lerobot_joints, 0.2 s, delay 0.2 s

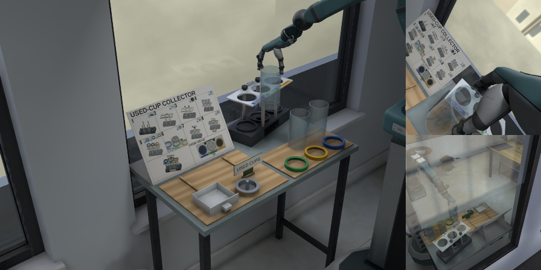R joints 78 19 105 19 0, 189 -559 373, 0 0 -100, 20 -98 0, 78, tips 15 -1 125, 21 94 127, 4 92 125. Torso joints 734. Base. Camera 1557 540 1077, -58 -64 -50, -73 68 -3
{"j1.pos": 78.5, "j2.pos": 18.7, "j3.pos": 105.0, "j4.pos": 19.3, "j5.pos": 0.1, "grip.pos": 82, "thumb_x.pos": 15.5, "thumb_y.pos": -0.5, "thumb_z.pos": 125.2, "index_x.pos": 21.1, "index_y.pos": 93.8, "index_z.pos": 127.4, "middle_x.pos": 3.6, "middle_y.pos": 91.6, "middle_z.pos": 125.4, "t1.pos": 733.8, "forward.pos": 0.0, "left.pos": 0.0, "turn_left.pos": 0.0}

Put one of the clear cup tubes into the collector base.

{"j1.pos": 81.0, "j2.pos": 28.9, "j3.pos": 83.5, "j4.pos": 30.1, "j5.pos": -0.2, "grip.pos": 66, "thumb_x.pos": 13.5, "thumb_y.pos": 12.5, "thumb_z.pos": 125.2, "index_x.pos": 21.0, "index_y.pos": 91.2, "index_z.pos": 127.9, "middle_x.pos": 4.0, "middle_y.pos": 81.7, "middle_z.pos": 124.5, "t1.pos": 733.8, "forward.pos": 0.0, "left.pos": 0.0, "turn_left.pos": 0.0}
